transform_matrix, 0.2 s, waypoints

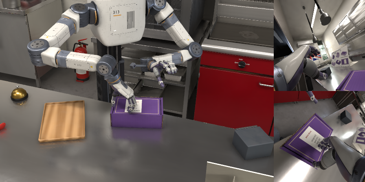R 524 -196 97, -8 -20 -98, 46 86 -22, 56, tips 15 11 124, 21 82 125, 4 82 125, -13 84 121, -27 86 109. L 503 46 173, 93 -8 -37, -38 -17 -91, 81, tips 15 1 124, 21 -94 125, 4 -94 125, -13 -95 122, -27 -93 108. Camera 1658 -684 921, -77 38 -52, 44 90 1
right matrix: -0.885 0.459 -0.080 0.524 0.466 0.862 -0.201 -0.196 -0.023 -0.215 -0.976 0.097; gripper: 0.056; thumb: 0.015 0.011 0.124; index: 0.021 0.082 0.125; middle: 0.004 0.082 0.125; ring: -0.013 0.084 0.121; little: -0.027 0.086 0.109
left matrix: -0.010 -0.378 0.926 0.503 -0.982 -0.170 -0.081 0.046 0.188 -0.910 -0.370 0.173; gripper: 0.081; thumb: 0.015 0.001 0.124; index: 0.021 -0.094 0.125; middle: 0.004 -0.094 0.125; ring: -0.013 -0.095 0.122; little: -0.027 -0.093 0.108

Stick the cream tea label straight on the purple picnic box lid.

right matrix: -0.889 0.448 -0.094 0.509 0.457 0.862 -0.217 -0.193 -0.016 -0.236 -0.972 0.105; gripper: 0.059; index: 0.021 0.084 0.126; middle: 0.004 0.083 0.125
left matrix: -0.006 -0.381 0.924 0.505 -0.982 -0.174 -0.079 0.046 0.191 -0.908 -0.373 0.171; thumb: 0.014 0.002 0.124; index: 0.021 -0.095 0.125; little: -0.028 -0.096 0.106
